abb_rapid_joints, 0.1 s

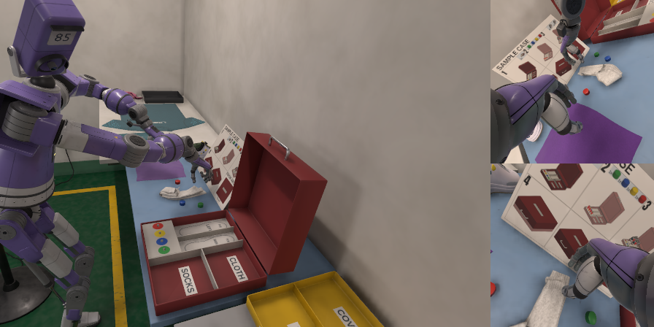R joints 82 -4 -81 45 40 -56 50, 612 80 71, -7 -2 -100, 99 15 -7, 42, tips 15 18 124, 24 76 126, 6 76 126, -10 40 66. L joints 65 78 -70 117 64 -38 15, 426 275 133, 0 0 -100, -87 50 0, 40, tips 15 -19 124, 23 -75 126, 6 -74 125, -10 -41 66. Torso joints 494. Base. Camera 351 -1182 806, 32 84 -44, 95 -31 10
T_ROB_R: MoveAbsJ [82.3,-4.0,-81.4,44.7,39.8,-56.0,50.1], vmax, fine, tool0;
T_ROB_R: g_MoveTo 42.1;
T_ROB_R: Set_thumb [14.8,18.5,124.3];
T_ROB_R: Set_index [23.7,75.6,125.6];
T_ROB_R: Set_middle [6.3,75.6,125.5];
T_ROB_R: Set_ring [-9.7,40.4,66.4];
T_ROB_L: MoveAbsJ [65.4,78.5,-70.2,116.8,63.8,-38.4,14.6], vmax, fine, tool0;
T_ROB_L: g_MoveTo 40.1;
T_ROB_L: Set_thumb [15.3,-19.4,124.4];
T_ROB_L: Set_index [23.4,-74.6,125.7];
T_ROB_L: Set_middle [6.2,-74.5,125.5];
T_ROB_L: Set_ring [-9.8,-40.7,65.7];
Set_torso [493.7];
Set_base [0.0,0.0,0.0];

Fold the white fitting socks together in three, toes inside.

T_ROB_R: MoveAbsJ [80.1,-7.6,-81.2,35.3,40.5,-49.2,44.7], vmax, fine, tool0;
T_ROB_R: g_MoveTo 47.7;
T_ROB_R: Set_thumb [14.8,15.4,124.3];
T_ROB_R: Set_index [23.7,78.5,125.6];
T_ROB_R: Set_middle [6.3,78.4,125.5];
T_ROB_R: Set_ring [-9.7,39.9,66.6];
T_ROB_L: g_MoveTo 40.2;
T_ROB_L: Set_thumb [15.2,-19.6,124.4];
T_ROB_L: Set_index [24.0,-75.3,125.4];
T_ROB_L: Set_middle [6.7,-74.6,125.3];
T_ROB_L: Set_ring [-9.8,-40.6,65.5];
Set_base [-0.2,0.1,0.0];
